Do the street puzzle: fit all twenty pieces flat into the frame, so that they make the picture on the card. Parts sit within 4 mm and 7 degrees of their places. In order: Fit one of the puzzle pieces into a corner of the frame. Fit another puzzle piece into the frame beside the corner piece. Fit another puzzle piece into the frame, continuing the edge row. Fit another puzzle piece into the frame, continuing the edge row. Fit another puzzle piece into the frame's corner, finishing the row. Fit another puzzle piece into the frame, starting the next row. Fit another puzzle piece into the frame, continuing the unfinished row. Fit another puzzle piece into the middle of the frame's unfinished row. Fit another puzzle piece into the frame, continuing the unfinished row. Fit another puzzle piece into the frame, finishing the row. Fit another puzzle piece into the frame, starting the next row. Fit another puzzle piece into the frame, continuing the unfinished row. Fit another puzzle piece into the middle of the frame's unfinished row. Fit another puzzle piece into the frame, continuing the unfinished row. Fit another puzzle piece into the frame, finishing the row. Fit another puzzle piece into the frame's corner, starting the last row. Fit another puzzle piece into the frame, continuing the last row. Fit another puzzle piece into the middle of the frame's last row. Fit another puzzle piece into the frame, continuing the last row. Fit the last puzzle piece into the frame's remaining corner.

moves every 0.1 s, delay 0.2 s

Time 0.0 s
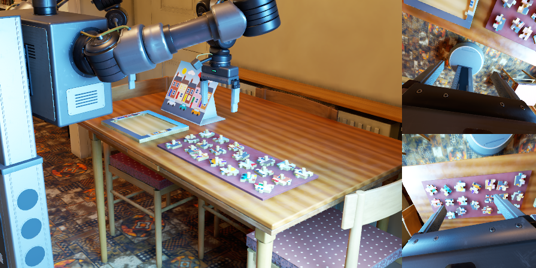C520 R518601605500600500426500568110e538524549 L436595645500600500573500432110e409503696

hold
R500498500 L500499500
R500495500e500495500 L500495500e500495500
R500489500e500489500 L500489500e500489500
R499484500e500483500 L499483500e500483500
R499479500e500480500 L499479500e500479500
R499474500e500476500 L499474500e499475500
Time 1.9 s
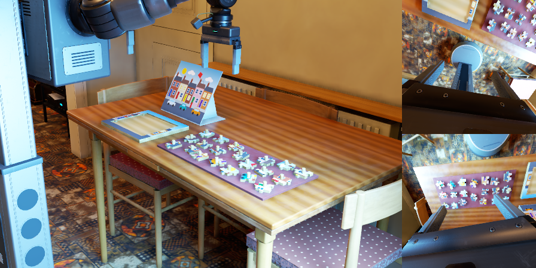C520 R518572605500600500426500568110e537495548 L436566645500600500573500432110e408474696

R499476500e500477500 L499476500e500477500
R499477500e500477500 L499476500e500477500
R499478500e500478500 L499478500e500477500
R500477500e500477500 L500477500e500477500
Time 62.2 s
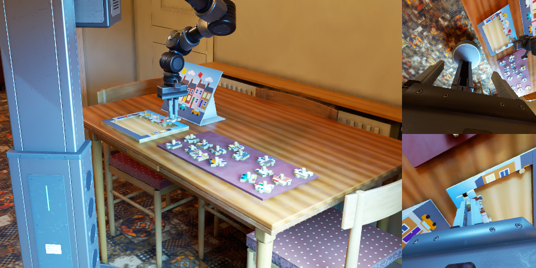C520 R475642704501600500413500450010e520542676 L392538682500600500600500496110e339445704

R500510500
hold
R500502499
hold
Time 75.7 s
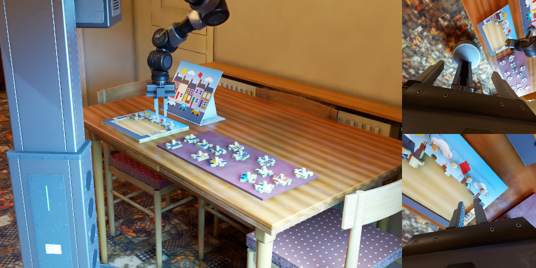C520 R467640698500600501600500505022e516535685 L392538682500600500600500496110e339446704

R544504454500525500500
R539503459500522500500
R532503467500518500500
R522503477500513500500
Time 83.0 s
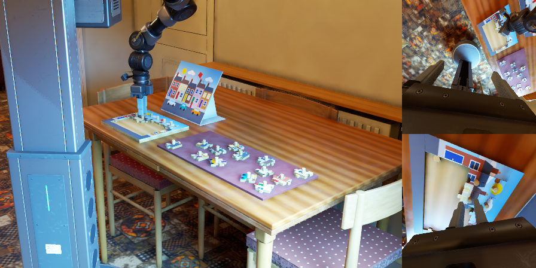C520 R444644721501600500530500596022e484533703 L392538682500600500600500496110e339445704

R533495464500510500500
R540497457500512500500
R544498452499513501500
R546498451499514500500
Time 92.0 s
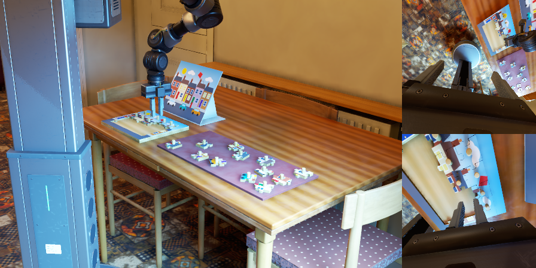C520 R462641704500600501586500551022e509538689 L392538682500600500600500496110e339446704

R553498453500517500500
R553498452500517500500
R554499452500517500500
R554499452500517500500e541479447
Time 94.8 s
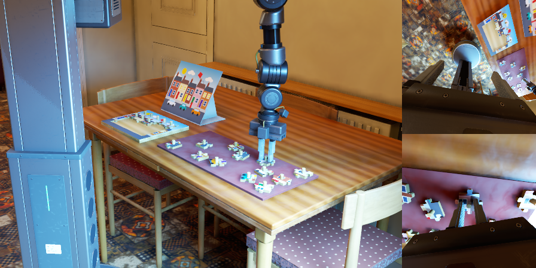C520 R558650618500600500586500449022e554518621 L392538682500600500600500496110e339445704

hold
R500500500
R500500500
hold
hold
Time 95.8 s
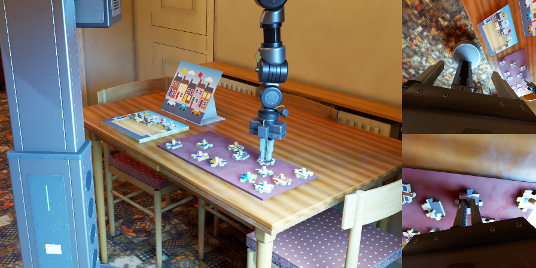C520 R558649618500600500586500449010e555516620 L393538682500600500600500496110e339445704

R478489518500491500500
R469493527500487500500
R460496535500482500500
R452497542500479500500
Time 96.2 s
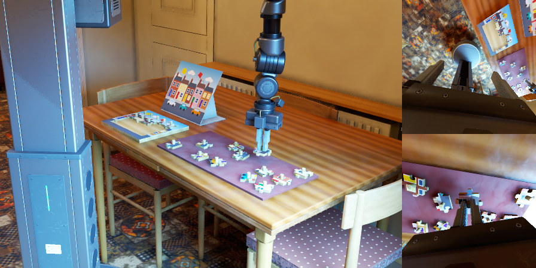C520 R554642621500600500589500454010e556509618 L392538682500600500600500496110e339445704

R447498545500477500500e496515523
R445497547500477500500
R445497549500476500500
R446498547499477500500
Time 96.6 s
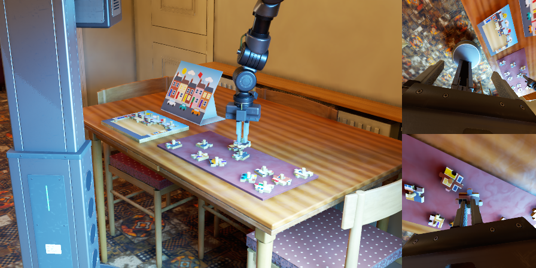C520 R537641636500600500598500479010e555512623 L392538682500600500600500496110e339445704

R445500548499476500500
R444500547500476500500
R444500547500477500500e475525554
R445500547500477500500
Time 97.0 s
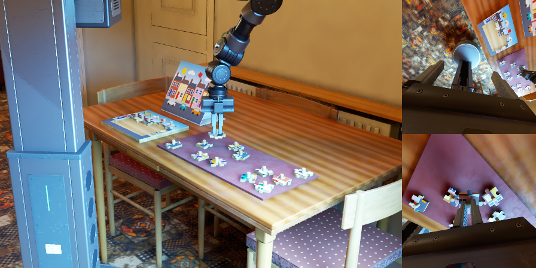C520 R516640655500600500599500511010e551521637 L392538682500600500600500496110e339445704

R445501548500476500500
R445502547499476500500
R445502547500477500500
R446502546500477500500
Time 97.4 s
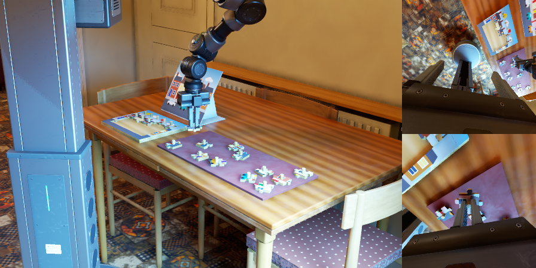C520 R494640674500600500591500542010e541530658 L392538682500600500600500496110e339445704

R447502545500477500500
R451502542500479500500e450505544
R458502536500482500500
R468502528500486500500
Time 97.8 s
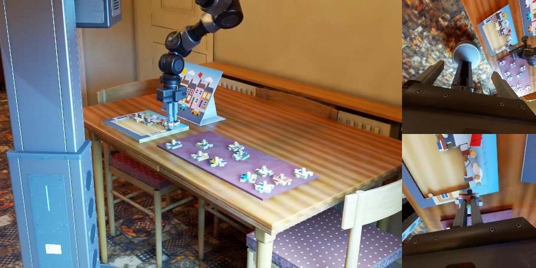C520 R474641692500600500573500568010e523536678 L392538682500600500600500496110e339445704

R478503518500491500500
R487505511501495500500
R495508504
R499511501
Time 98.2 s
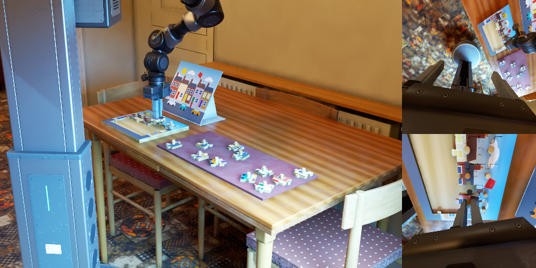C520 R460642704500600499558500582010e508537690 L392538682500600500600500496110e339445704

R500511499500500500500
R500508499
R500504500
hold
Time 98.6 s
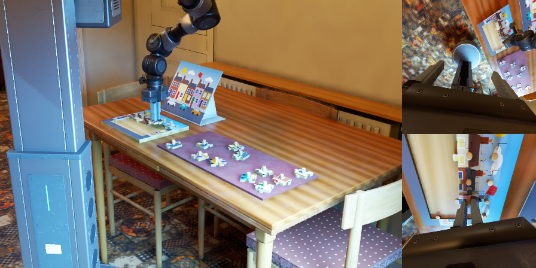C520 R459646705500600500557500582010e506539690 L392538682500600500600500496110e339445704

hold
hold
R500502500
R500504500
R499506499
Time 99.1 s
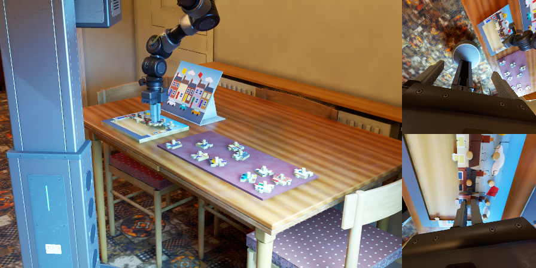C520 R459647705500600500556500583010e505540690 L392538682500600500600500496110e339445704

R500506499
R500508500
R500509500
R501500501500500500500
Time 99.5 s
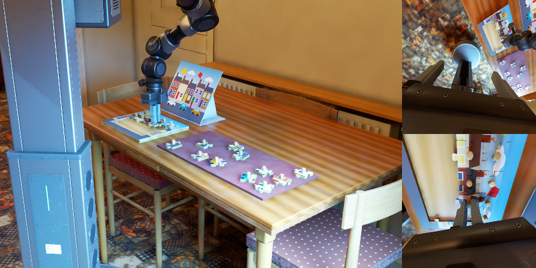C520 R458648705501600501557499582010e505541690 L392537682500600500600500496110e339445704

R501499500499500500500
hold
hold
hold
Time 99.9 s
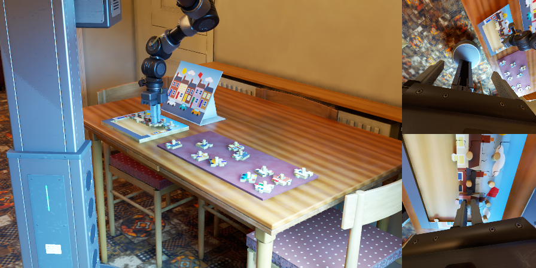C520 R458648706501600501556499583010e505541690 L392538682500600500600500496110e339446704

hold
hold
hold
R500498500500500501500
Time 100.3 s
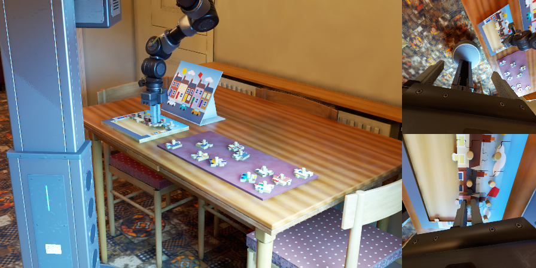C520 R458648705501600500556499583010e505541690 L392537682500600500600500496110e339445704

R500497500499500501500
hold
R499499499
R499502500
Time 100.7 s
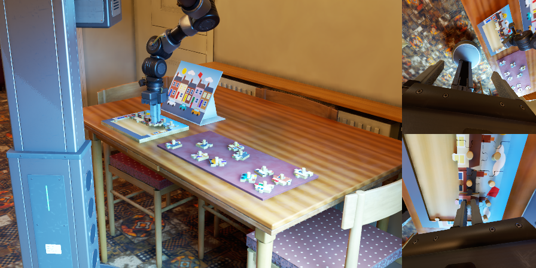C520 R459647705500600499556501583010e505540690 L392538682500600500600500496110e339445704

R499504500
R500506500
R500506500
R500505500500499500500
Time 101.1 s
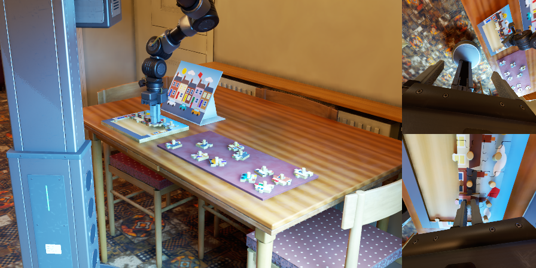C520 R458648705500600499557501582010e505541690 L392538682500600500600500496110e339445704

R500504500
hold
hold
R499501500500500500512
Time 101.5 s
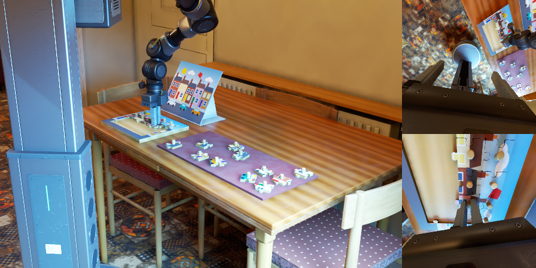C520 R458650705500600499556501583010e504542689 L392537682500600500600500496110e339445704

hold
hold
hold
hold
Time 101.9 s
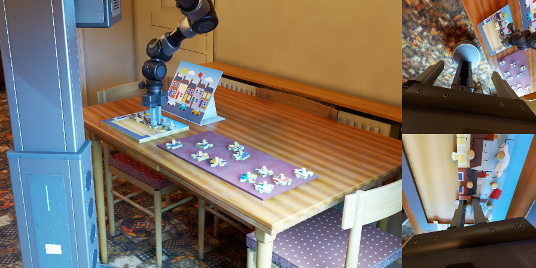C520 R458650705500600499556501583022e504542689 L392538682500600500600500496110e339445704

R500495500
R500486500
R503480498500502500500
R506480494500505500500
R513484487500510500500
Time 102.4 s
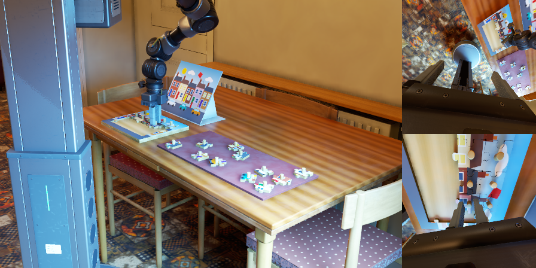C520 R458648705500600500556501583022e505541690 L392538682500600500600500496110e339445704

R520489480500516500500
R530493470500524500500
R538495461500530500500
R543496455500535500500
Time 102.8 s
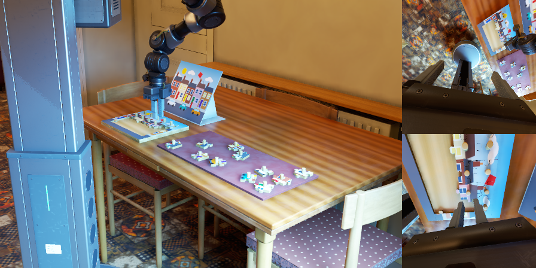C520 R462642701500600500566500576022e512537687 L392538682500600500600500496110e339445704

R546498452500537500500
R546500451499538500500
R546501451499538500500
R545502453500537500500
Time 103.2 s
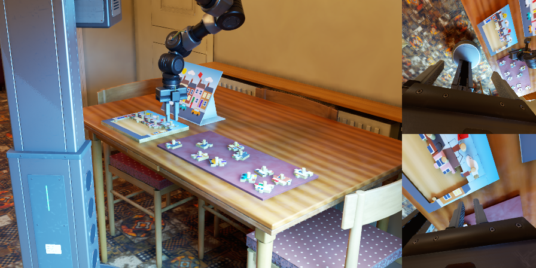C520 R478640685500600500592500540022e529536671 L392538682500600500600500496110e339445704

R545503453500537500500e533481450
R539503459500532500500e525482458
R533503465500527500500
R524504475500520500500
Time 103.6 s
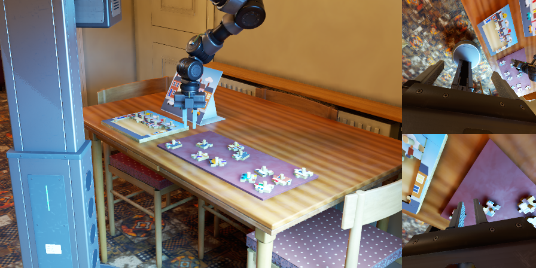C520 R496641666500600500600500490022e543531651 L392538682500600500600500496110e339445704

R517504483500513500500
R509509491500507500500
R503516496
R499520500
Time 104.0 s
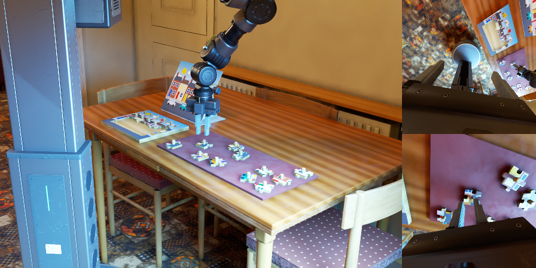C520 R506642655500600500592500461022e549527640 L392537682500600500600500496110e339445704

R500518500
R500512500
R500506499
hold
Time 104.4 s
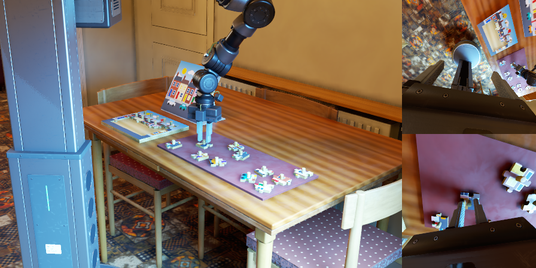C520 R507649654499600500591500459022e547530640 L392538682500600500600500496110e339445704

hold
R500499500500500500478
hold
R500500500
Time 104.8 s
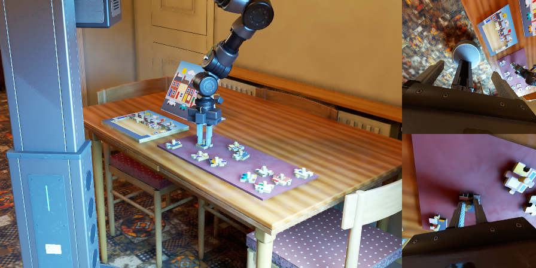C520 R507650654500600500591500459022e547532641 L392538682500600500600500496110e339445704

hold
R499500500
R499494500
R499486500
R498480503500498500500
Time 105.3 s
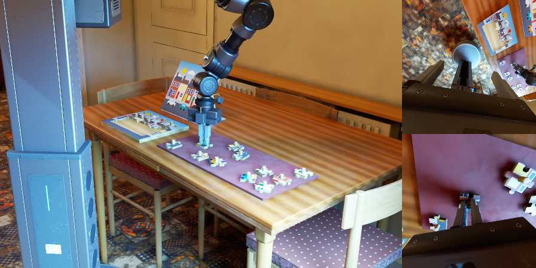C520 R507650654500600500591500459010e547531640 L392538682500600500600500496110e339445704

R495480506500494500500
R487484514500487500500
R479489522500479500500
R469493532500469500500
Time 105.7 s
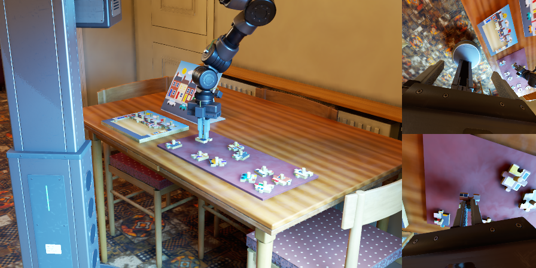C520 R506644655499600500592501462010e548528640 L392538682500600500600500496110e339445704

R462495540500461500500e476513547
R455497545500455500500
R453498548500452499500
R451500549500451499500
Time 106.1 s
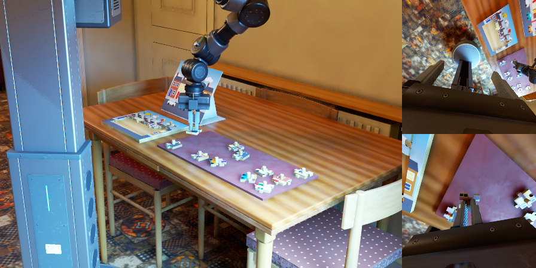C520 R495641666499600500600501499010e543531651 L393537682500600500600500496110e339445704

R453502548500453500500
R458503542500458500500
R466503535500464500500
R474503526501473500500
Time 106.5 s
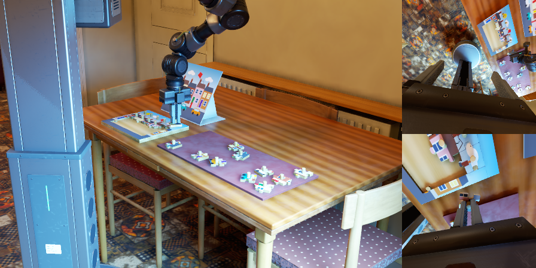C520 R477641685500600500580501560010e528536673 L392538682500600500600500496110e339445704

R483504517500482500500
R491507509500491500500
R496510503
R499512500
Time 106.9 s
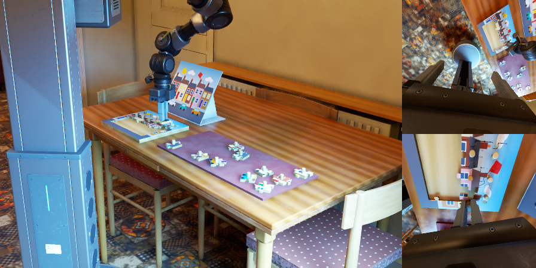C520 R466642696500600500551500586010e516537684 L392538682500600500600500496110e339445704

R500511500
R500507500
hold
hold
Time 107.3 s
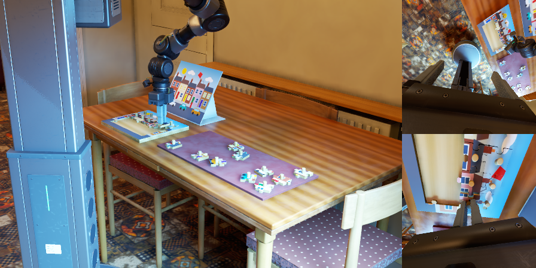C520 R465646697500600499548501588010e514540684 L392538682500600500600500496110e339445704

hold
R500500500
R500502500
R500505500
R500506499
